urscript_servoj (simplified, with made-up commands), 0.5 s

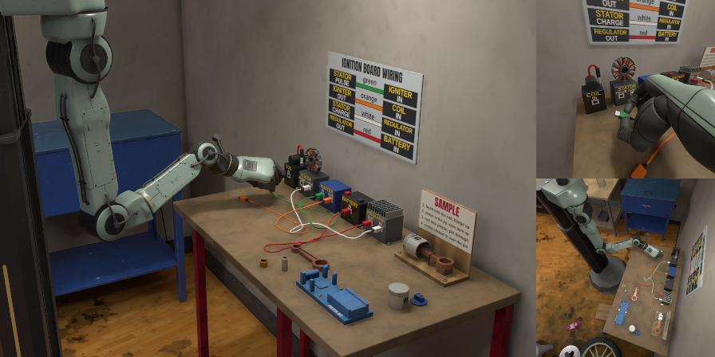R joints -35 -3 114 -26 -54 72, 575 285 42, 42 51 -75, 89 -39 23, 0, tips 22 42 128, 25 69 130, 8 54 76, -13 51 68. Torso joints 564. Base. Camera 217 -1505 734, 18 92 -35, 98 -19 0
servoj([-0.6131, -0.0459, 1.9868, -0.4612, -0.9449, 1.2546])
rq_move(254)
set_thumb([0.022, 0.042, 0.128])
set_index([0.025, 0.069, 0.130])
set_middle([0.008, 0.054, 0.076])
set_ring([-0.013, 0.051, 0.068])
set_torso([0.564])
set_base([0.000, 0.000, 0.0000])

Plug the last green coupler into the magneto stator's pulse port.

servoj([-0.7010, 0.0621, 1.9043, -0.7290, -1.2239, 1.6549])
rq_move(255)
set_thumb([0.025, 0.063, 0.117])
set_index([0.028, 0.050, 0.118])
